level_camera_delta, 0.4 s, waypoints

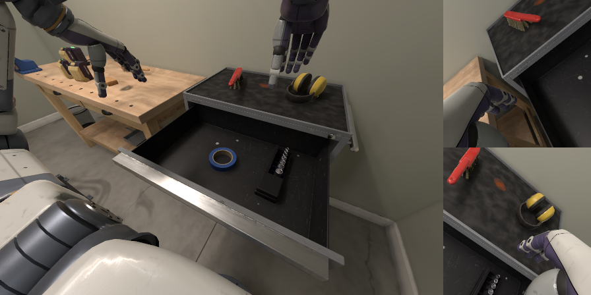R 127 108 348, 0 100 0, 47 0 88, 96, tips 15 -12 123, 21 106 124, 4 106 125, -13 107 122, -28 104 102. L -260 149 400, 0 100 0, -47 0 -88, 96, tips 15 12 123, 21 -106 124, 4 -106 125, -13 -107 122, -28 -104 102. Base. Head 28 44. Camera 467, 0 69 72, 100 0 0

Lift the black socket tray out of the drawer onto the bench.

R499500501500500500500 L499501501500500500500 B500547476
